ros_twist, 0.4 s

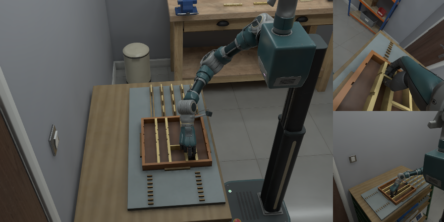R 414 110 872, 0 5 -100, 4 100 5, 5, tips 15 37 124, 24 56 125, 6 57 125, -10 43 56, -22 42 51. Base. Camera 574 1251 2147, -3 -75 -66, -100 6 -2

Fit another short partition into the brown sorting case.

twist: {linear: {x: 0.001, y: 0.000, z: 0.009}, angular: {x: 0.00, y: 0.00, z: 0.00}}
gripper: {position: 0.022}
thumb: {thumb_x: 0.000, thumb_y: -0.018, thumb_z: 0.000}
index: {index_x: 0.000, index_y: 0.022, index_z: 0.000}
middle: {middle_x: 0.000, middle_y: 0.021, middle_z: 0.001}
ring: {ring_x: 0.001, ring_y: -0.005, ring_z: 0.014}
little: {little_x: 0.000, little_y: -0.004, little_z: 0.012}
cmd_vel: {linear: {x: 0.000, y: 0.000}, angular: {z: 0.000}}
